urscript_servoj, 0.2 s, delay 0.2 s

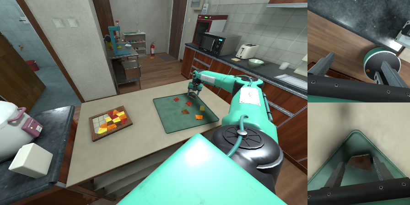R joints 66 78 -82 57 -87 75 38, 493 -787 845, -1 -1 -100, -86 -52 2, 66. L joints 102 78 -92 109 95 -98 31, 498 463 1057, 0 0 -100, 0 -100 0, 110. Torso joints 632. Base. Head -37 42. Camera 120 -52 1430, 59 -45 -67, -61 -79 0
servoj([1.1529, 1.3551, -1.4260, 0.9996, -1.5132, 1.3071, 0.6603]) # right
rq_move(101) # right
servoj([1.7753, 1.3592, -1.6062, 1.8988, 1.6652, -1.7106, 0.5469]) # left
rq_move(0) # left
set_torso([0.632])
set_base([0.000, 0.000, 0.0000])
set_head([-0.6545, 0.7360])

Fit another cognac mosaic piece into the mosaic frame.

servoj([1.1517, 1.3556, -1.4260, 1.0013, -1.5139, 1.3037, 0.6616]) # right
rq_move(212) # right
